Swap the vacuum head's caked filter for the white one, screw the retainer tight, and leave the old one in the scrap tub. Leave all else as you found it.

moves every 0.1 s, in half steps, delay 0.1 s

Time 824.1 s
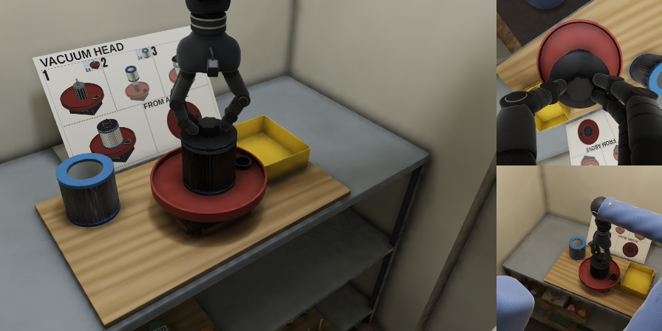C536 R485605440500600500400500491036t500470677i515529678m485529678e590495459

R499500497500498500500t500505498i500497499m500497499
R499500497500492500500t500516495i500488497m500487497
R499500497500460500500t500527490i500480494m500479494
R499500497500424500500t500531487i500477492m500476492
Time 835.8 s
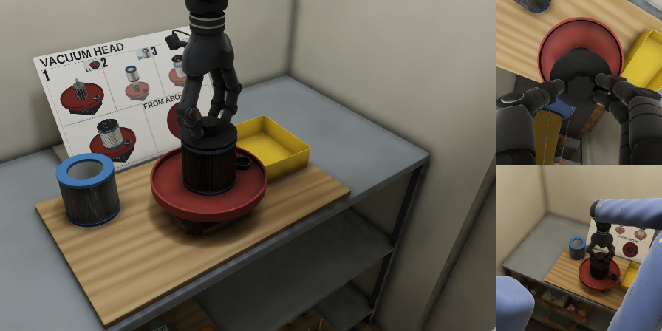C536 R485604440500600499562501579048t500465677i515535678m485535678e584465436

R498500499503596499500
R500500500503598499500t500499500e507530528
R501500498500596500500
R499500497500596500500e506530525
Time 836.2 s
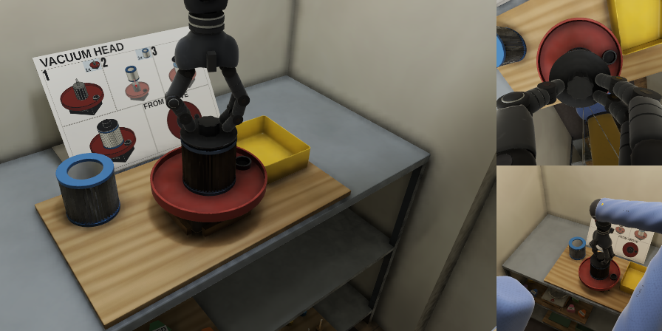C536 R484604440500600500599500515048t500464677i515535678m485535678e585471442

R499502497501596498500
R499500497501598498500
R500500500500598500500e505530521
R503500499500596500500
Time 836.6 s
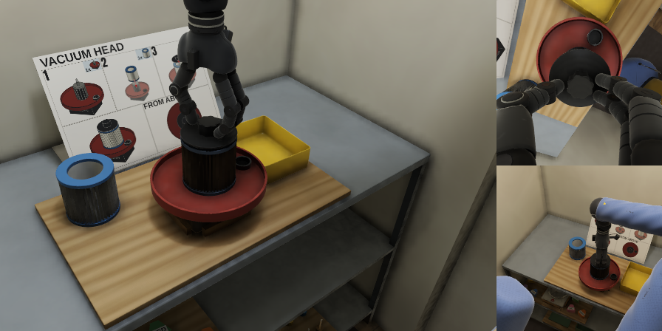C536 R484604440500600500582500443048t500464677i515535678m485535678e587478448

R501500496501596498500
R501502498501598498500e499528519
R499502497503596499500
R501500496501596498500
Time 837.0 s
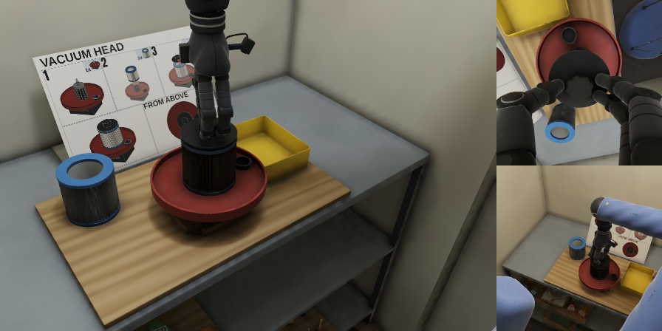C536 R485604441500600500521500402048t500464677i515535678m485535678e589484453

R501500496500594500500e503528516
R501500498500592500500
R501500496501592498500e500524513
R501502496501592498500
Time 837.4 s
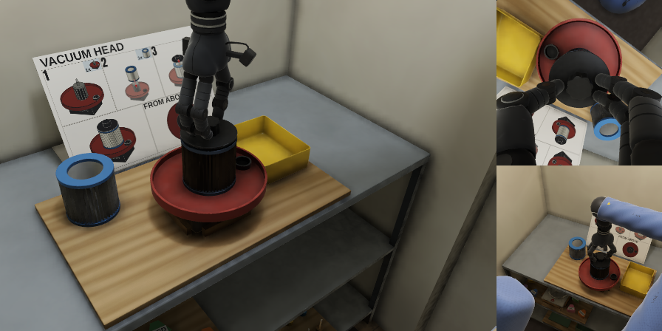C536 R485604440499600500450499413048t500464677i515535678m485535678e590491456

R500502494500592500500e498522510
R500500496500594500500
R500498496501584498500
R501502496501548498500
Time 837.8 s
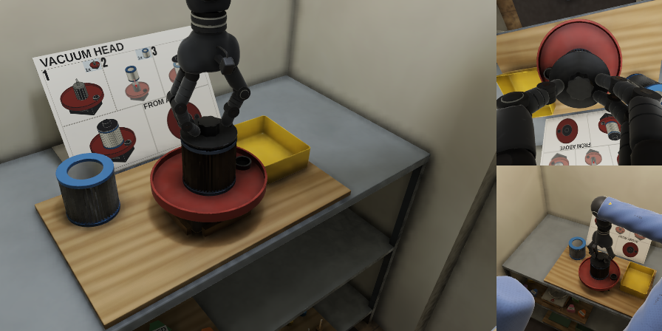C536 R485604440500600500405500469048t500464677i515535678m485535678e590496459

hold
hold
R499500497t500501500m500499500
Rt500510500i500492500m500491500e500490496
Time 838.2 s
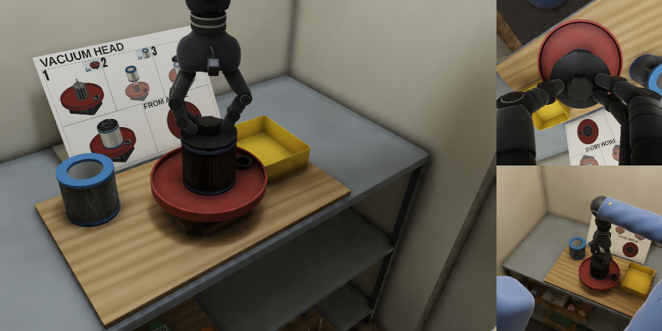C536 R485604440500600500401500489048t500464677i515535678m485535678e590497460

Rt500512500i500489500m500488500e501482492
Rt500503500i500498501m500498500
Rt500507497i500496499m500495498
R500500496500498500500t500519492i500489496m500487495
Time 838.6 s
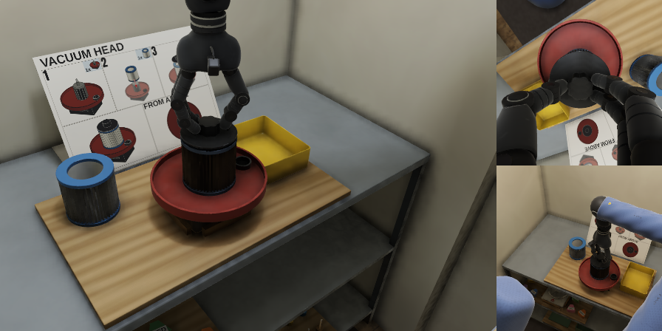C536 R485604440500600500401500489036t500470678i515528678m485529679e590495459

R500500496500492500500t500529487i500480492m500478492
R499498497500460500500t500528488e500488494
R499498497500424500500t500529488i500479493m500477492
R497498497500408500500t500528489m500477493e497474486
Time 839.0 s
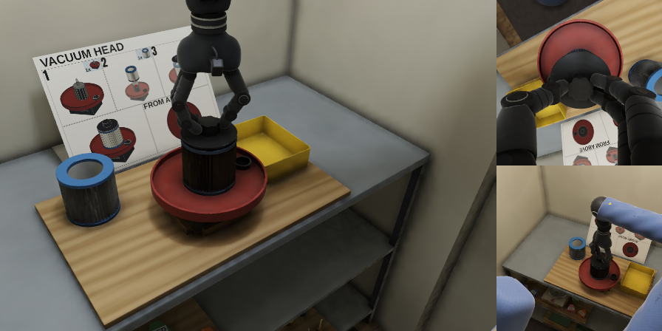C536 R486604440500600500403500476032t500472676i515527677m485528677e590494458

R497498497500406500500i500480494
R497498497500406500500
R497498497499406502500e497474484
R497498497499408502500
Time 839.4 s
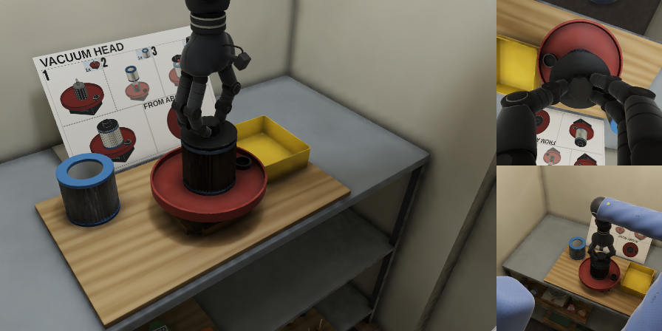C536 R485604441500600500451500413032t500472676i515526677m485527677e589487454

R497498497500404500500
R495498496500404500500e492470480
R496498494499402502500
R496498494499402502500e493470478
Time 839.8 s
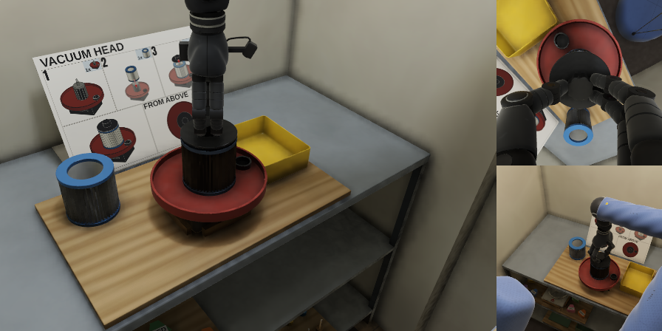C536 R485604441500600500513500401032t500472676i515526677m485527678e588483451

R496496494500402500500
R496496492500404500500
R498496493499404502500e493470474
R498496493499402502500
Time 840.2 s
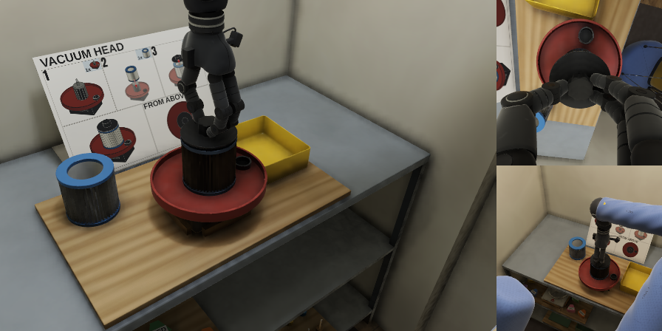C536 R485604441500600500577500436032t500472676i515527677m485527678e586476446

R498496493500402500500
R498496493500402500500e490468471
R501496492499404502500
R501496492499402502500e490468469
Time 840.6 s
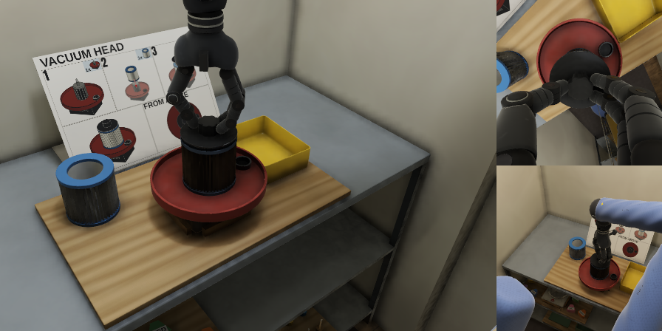C536 R484604440500600500600500506032t500472676i515527677m485528678e584469440

R500496494500402500500e487466465
R500496494500402500500
R503496492498400499500
R504496495497398501500e489468462
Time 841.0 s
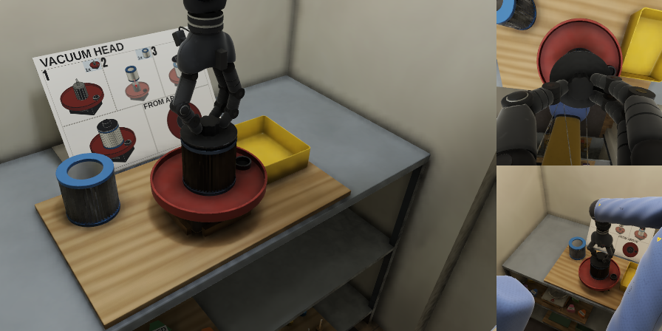C536 R484604440500600500568499573032t500473676i515527677m485528678e582462433

R504494495499398502500
R504494495500398500500
R503494497498400499500
R503494497498426499500
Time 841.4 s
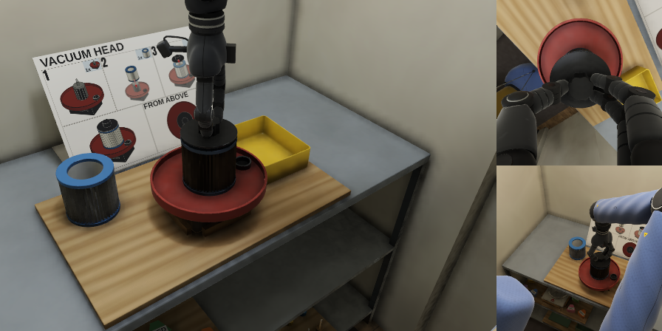C536 R485604440500600501495499600032t500473676i515527678m485528678e578455424

R503494497500466500500
hold
hold
Rt500520493i500485496m500483495
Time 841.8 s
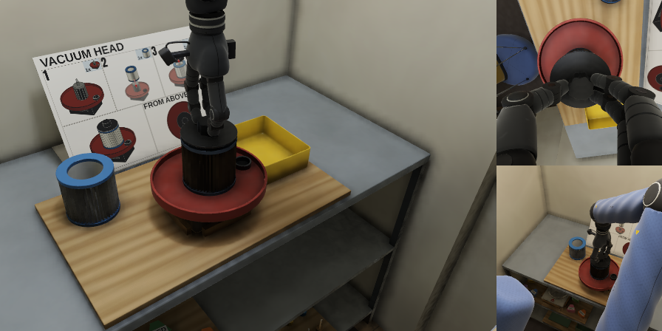C536 R485604439500600501462500592032t500473676i515527678m485528678e577453420

Rt500506498i500496499m500495499e509510516
R501496498498504499500t500499500i500501500m500501500
R501496498498510499500t500498500i500502500m500502500e512520530
R500498496500544500500t500497500i500503500m500503500e530554575
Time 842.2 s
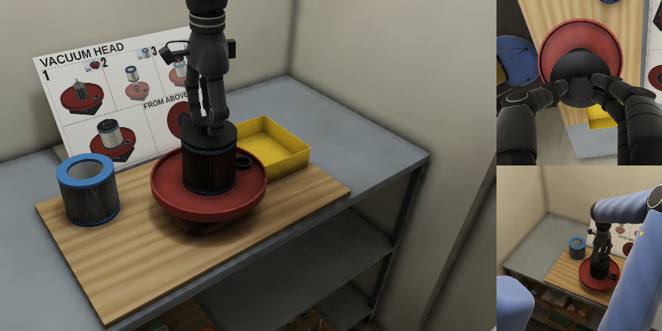C536 R485603439500600500464500593036t500471676i515529678m485530679e578454422

R499500497500580500500t500496500i500504500m500503500e540590611
R500502500501596498500t500495500i500505500m500504499e527584589
R498502499501600498500t500496500i500505499m500503499
R496502494501600498500t500497500i500502500m500501500
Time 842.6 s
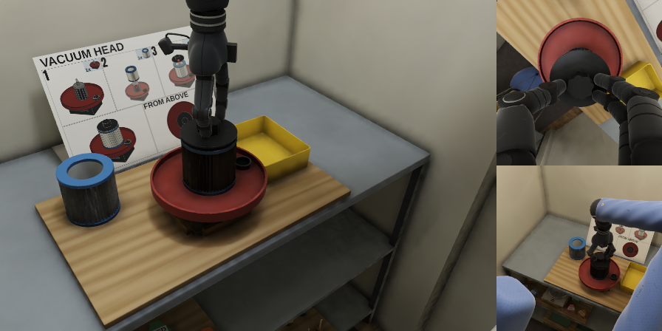C536 R485603440500600500522500597045t500466676i515534678m485534678e586469440

R497502497501598498500
R498504499503598499500e502530524
R498502499503598499500i500499500
R499502497500570500500
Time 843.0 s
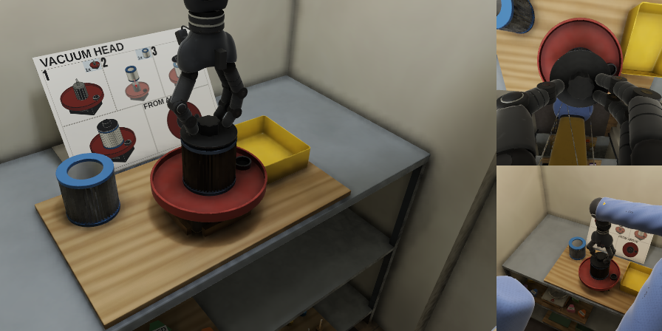C536 R485604440500600500584500554048t500464676i515535678m485534678e587477447

R499502497500530500500
hold
R500500496
hold
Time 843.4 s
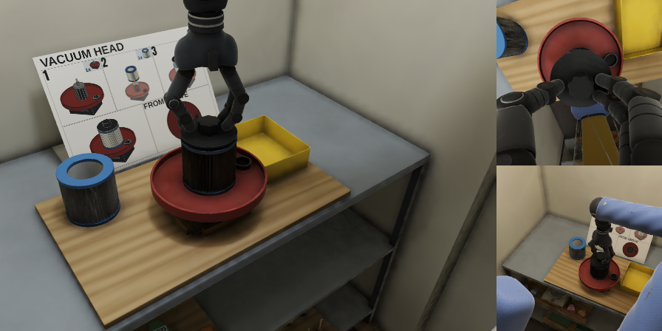C536 R484604440500600500594500534048t500464676i515535678m485534678e587480449

hold
Rt500505500i500495500m500494500
Rt500508500i500492500m500493500
Rt500507499i500494499m500494499
R499500497500498500500t500502500i500498500m500497500
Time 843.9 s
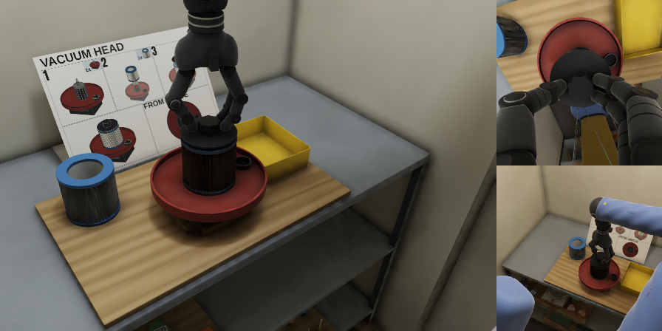C536 R484604440500600500594500534037t500470676i515530678m485529678e587480449

Rt500504499i500496499m500496499
R499500497500492500500t500515496i500487497m500487497
R501500496500458500500t500525490i500479493m500480493e497484486
R501498496500420500500t500520493i500484495m500484495
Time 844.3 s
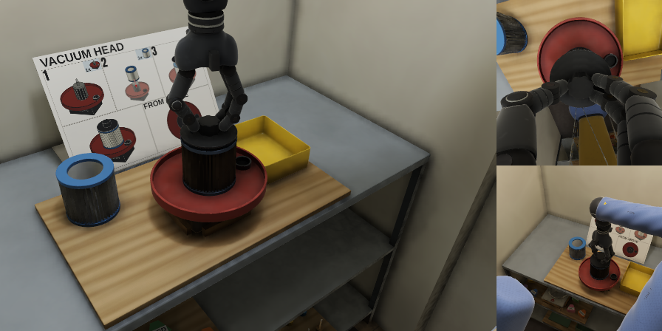C536 R484604440500600499591500542033t500472676i515528678m485527678e587480449

R500496496500404500500t500522491i500482494m500482494
R500498496499402502500t500526490i500479493m500479493
R501498496499404502500t500527488i500478492m500478492e494468475
R501498496500404500500
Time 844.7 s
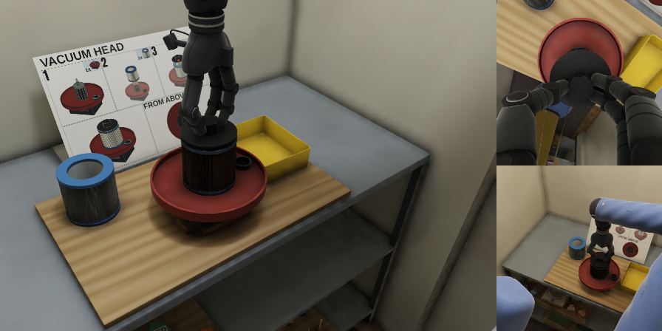C536 R485604440500600500540500592032t500473676i515528678m485527678e586474444

R501498496500402500500t500527489
R501498498499402502500
R501496498499430502500
R501498498500470500500
